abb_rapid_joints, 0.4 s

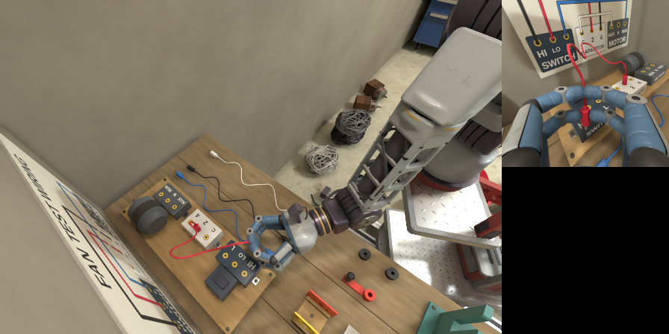R joints -44 37 133 14 -68 96, 780 393 116, 84 49 -22, 47 -87 -14, 0, tips 19 -7 129, 18 5 130, -18 12 129, -18 -13 129. Torso joints 395. Base. Camera 711 554 655, 18 -57 -80, -97 -24 -5
MoveAbsJ [-43.7,37.3,133.4,13.9,-68.1,95.7], vmax, fine, tool0;
g_MoveTo 0.0;
Set_thumb [18.8,-7.1,129.1];
Set_index [18.4,4.6,129.7];
Set_middle [-18.4,12.3,129.2];
Set_ring [-18.4,-13.1,129.3];
Set_torso [394.8];
Set_base [0.0,0.0,0.0];

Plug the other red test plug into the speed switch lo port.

MoveAbsJ [-43.6,46.9,124.9,16.1,-80.7,88.3], vmax, fine, tool0;
g_MoveTo 0.1;
Set_thumb [18.7,-1.5,125.8];
Set_index [18.4,-5.5,123.3];
Set_middle [-18.4,3.2,124.8];
Set_ring [-18.4,-3.6,124.8];
